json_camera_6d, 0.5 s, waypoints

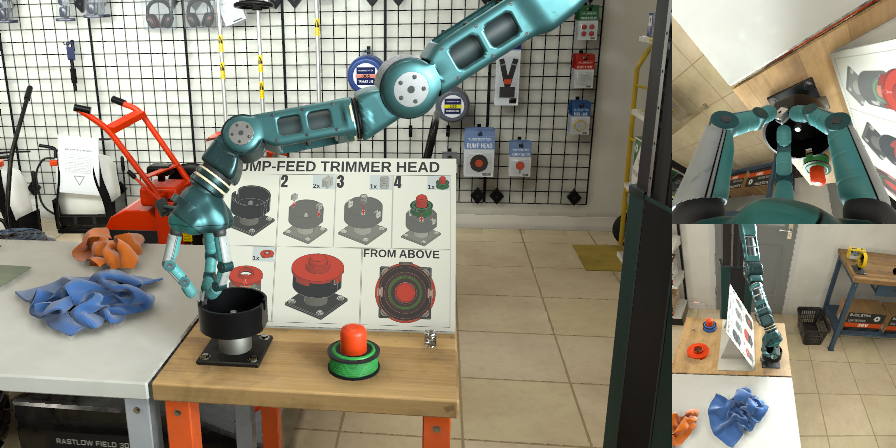R -208 100 1132, 0 99 17, 92 -6 39, 19, tips 0 -19 152, 14 8 152, -16 9 152. Base. Camera 1385, -2 -95 -30
{"arm": {"position": [-0.208, 0.100, 1.132], "rotation": [-0.394, -0.159, 0.905, 0.919, -0.065, 0.389], "gripper": 0.019, "thumb": [0.000, -0.019, 0.152], "index": [0.014, 0.008, 0.152], "middle": [-0.016, 0.009, 0.152]}, "base": [0.000, 0.000, 0.000]}

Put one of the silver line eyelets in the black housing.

{"arm": {"position": [-0.213, -0.020, 1.099], "rotation": [-0.425, -0.216, 0.879, 0.903, -0.031, 0.429], "gripper": 0.027, "thumb": [0.000, -0.022, 0.153], "index": [0.019, 0.011, 0.153], "middle": [-0.019, 0.011, 0.152]}, "base": [0.000, 0.000, 0.000]}
